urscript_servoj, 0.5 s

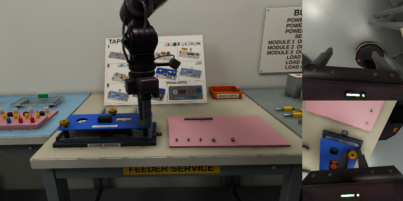R joints 72 34 -114 99 -58 -20 -88, 379 -137 69, 0 0 -100, -87 50 0, 24. L joints 74 58 -94 85 -72 -7 115, 486 356 158, 0 0 -100, 0 -100 0, 110. Torso joints 945. Base. Camera -14 278 307, 63 -71 -31, -76 -65 -4
servoj([1.2536, 0.6007, -1.9833, 1.7314, -1.0151, -0.3507, -1.5371]) # right
rq_move(199) # right
servoj([1.2836, 1.0204, -1.6326, 1.4759, -1.2481, -0.1188, 2.0115]) # left
rq_move(0) # left
set_torso([0.945])
set_base([0.000, 0.000, 0.0000])

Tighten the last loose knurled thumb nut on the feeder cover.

servoj([1.1041, 0.6438, -1.7838, 1.7125, -1.1153, -0.4362, -0.5168]) # right
rq_move(255) # right
set_base([0.000, 0.000, -0.0002])
